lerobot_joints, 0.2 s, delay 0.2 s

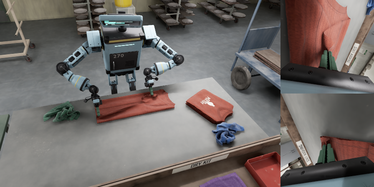R joints 62 62 -79 113 8 -50 -11, 516 -310 839, 75 2 -67, -67 -2 -75, 4. L joints 71 48 -102 133 -4 -85 9, 400 183 855, 75 1 -66, 66 1 75, 3. Torso joints 474. Base. Camera 1616 -304 2004, -72 22 -66, 27 96 3
{"right_j1.pos": 62.3, "right_j2.pos": 61.7, "right_j3.pos": -79.3, "right_j4.pos": 112.5, "right_j5.pos": 8.2, "right_j6.pos": -50.1, "right_j7.pos": -11.2, "right_grip.pos": 3, "left_j1.pos": 71.4, "left_j2.pos": 48.2, "left_j3.pos": -102.3, "left_j4.pos": 133.0, "left_j5.pos": -3.7, "left_j6.pos": -85.3, "left_j7.pos": 9.2, "left_grip.pos": 3, "t1.pos": 474.4, "forward.pos": 0.0, "left.pos": 0.0, "turn_left.pos": 0.0}

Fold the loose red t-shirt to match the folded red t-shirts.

{"right_j1.pos": 62.7, "right_j2.pos": 61.7, "right_j3.pos": -79.6, "right_j4.pos": 112.5, "right_j5.pos": 9.7, "right_j6.pos": -50.3, "right_j7.pos": -12.0, "right_grip.pos": 5, "left_j1.pos": 70.6, "left_j2.pos": 47.8, "left_j3.pos": -102.8, "left_j4.pos": 132.4, "left_j5.pos": -3.7, "left_j6.pos": -84.9, "left_j7.pos": 9.6, "left_grip.pos": 0, "t1.pos": 474.3, "forward.pos": 0.1, "left.pos": 0.0, "turn_left.pos": 0.0}
